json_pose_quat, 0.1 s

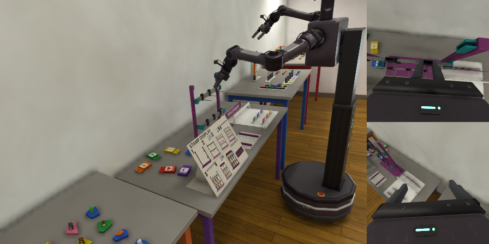R 628 -222 582, 51 54 -66, 75 -66 4, 110. L 607 436 339, 57 7 -82, 13 -99 0, 23. Base. Camera -366 1824 800, 64 -66 -39, -75 -65 -11
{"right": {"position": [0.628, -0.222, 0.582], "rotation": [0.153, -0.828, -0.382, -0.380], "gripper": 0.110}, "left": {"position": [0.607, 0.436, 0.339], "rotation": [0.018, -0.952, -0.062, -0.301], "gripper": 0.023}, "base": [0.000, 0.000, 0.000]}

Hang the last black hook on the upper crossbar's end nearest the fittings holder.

{"left": {"position": [0.607, 0.435, 0.339], "gripper": 0.041}}
